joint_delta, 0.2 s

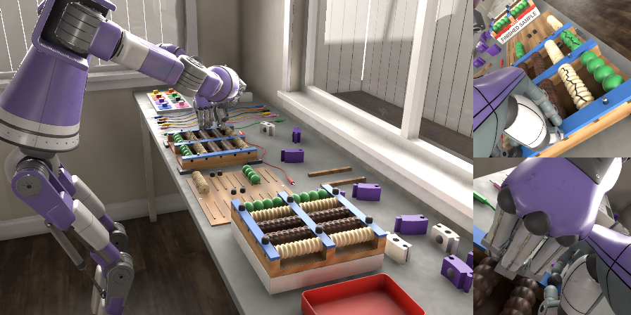R joints 81 -7 -82 41 97 -47 -59, 502 181 39, 0 7 -100, 0 100 7, 7, tips 17 30 106, 18 61 108, 7 43 74, -10 40 66. L joints 64 53 -63 92 97 -59 -68, 431 178 55, 1 -1 -100, -1 100 -1, 2, tips 16 -37 124, 21 -55 124, 5 -53 123, -12 -52 122. Torso joints 467. Base. Camera 35 -1387 611, 30 87 -39, 95 -32 -1

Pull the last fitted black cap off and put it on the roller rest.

R501492505482504496488497t500503500i500500499m500500500r500500500 L493491495483498504484498t501482493i500507498m500500500r500500500 B500500500
